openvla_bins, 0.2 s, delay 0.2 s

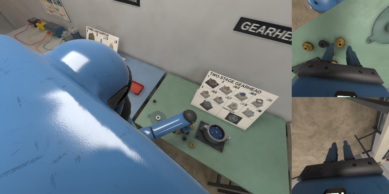R 640 752 417, 33 62 71, 68 -68 28, 22. L 236 228 810, 0 55 84, -40 -77 50, 41. Base. Head 52 57. Camera 852, 0 -55 -84

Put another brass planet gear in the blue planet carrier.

128 128 128 128 128 128 60 129 134 135 128 131 132 72 128 128 128 128 128
